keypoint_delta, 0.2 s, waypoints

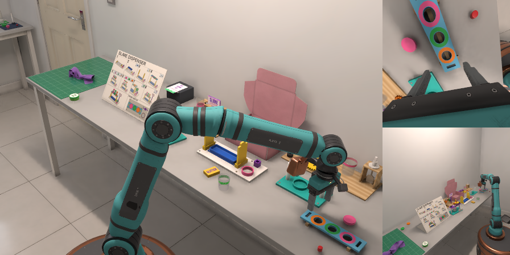R 455 943 1058, 0 100 1, -83 0 -56, 80. Base. Camera 1838, 0 51 86, 100 0 0

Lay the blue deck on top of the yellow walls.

R536519454493500510509500489 B500500500
